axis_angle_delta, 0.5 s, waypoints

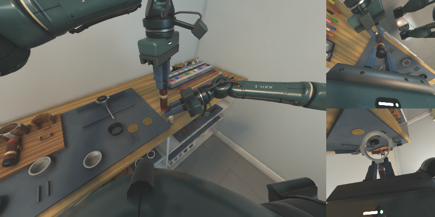R 402 -69 151, 0 90 -43, -100 -1 0, 20. L 400 -52 282, 1 -5 -100, -78 63 -3, 25. Base. Camera 111 -12 456, 71 -10 -70, -14 -99 0

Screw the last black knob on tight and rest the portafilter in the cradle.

right position: 0.0 0.0 0.1; rotation: 0.04 1.00 0.02 0.6; gripper: 0.0
left position: 0.0 0.0 0.0; rotation: 0.01 -0.05 -1.00 59.5; gripper: 0.0
base: 0.0 0.0 0.0
